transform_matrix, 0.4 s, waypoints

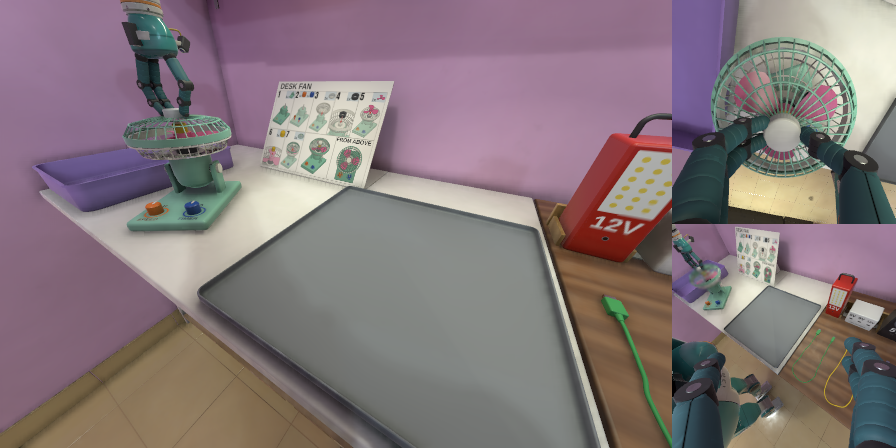R 308 -188 426, 39 63 -67, 79 -60 -11, 126, tips 0 -75 146, 12 74 147, -12 74 147. L 297 696 215, -2 1 -100, 45 -89 -1, 31, tips 0 24 145, 12 -23 146, -12 -25 146. Base. Head 46 32. Camera 170 64 259, 59 61 -53, 72 -70 0
right matrix: 0.472 0.792 0.387 0.308 0.487 -0.600 0.634 -0.188 0.735 -0.111 -0.669 0.426; gripper: 0.126; thumb: 0.000 -0.075 0.146; index: 0.012 0.074 0.147; middle: -0.012 0.074 0.147
left matrix: 0.892 0.452 -0.017 0.297 0.453 -0.892 0.008 0.696 -0.012 -0.015 -1.000 0.215; gripper: 0.031; thumb: 0.000 0.024 0.145; index: 0.012 -0.023 0.146; middle: -0.012 -0.025 0.146
base: 0.000 0.000 0.000
head: 0.801 0.560

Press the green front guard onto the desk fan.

right matrix: 0.470 0.794 0.385 0.307 0.487 -0.597 0.637 -0.188 0.736 -0.112 -0.668 0.426
left matrix: 0.892 0.452 -0.017 0.297 0.453 -0.892 0.009 0.696 -0.012 -0.016 -1.000 0.202; gripper: 0.016; thumb: 0.000 0.008 0.140; index: 0.012 -0.009 0.142; middle: -0.012 -0.011 0.142
base: 0.000 0.000 -0.001
